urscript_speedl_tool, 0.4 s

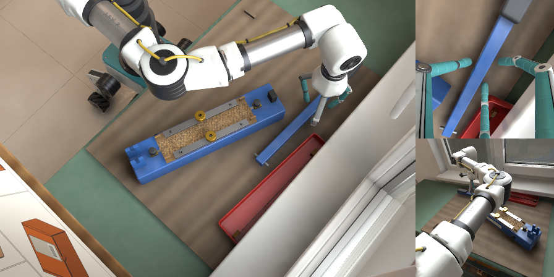R 242 1103 507, 0 100 0, 66 0 -75, 57, tips 0 -35 199, 31 17 199, -30 17 200. Base. Camera 1136, -4 93 36, 100 5 0

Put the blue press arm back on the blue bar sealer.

speedl(in_tool([0.000, 0.000, 0.000, 0.00, 0.00, 0.00]), a=5)
rq_move(193)
set_thumb([0.000, 0.014, 0.000])
set_index([-0.013, -0.007, 0.000])
set_middle([0.016, -0.006, 0.000])
set_base([0.000, 0.000, 0.000])
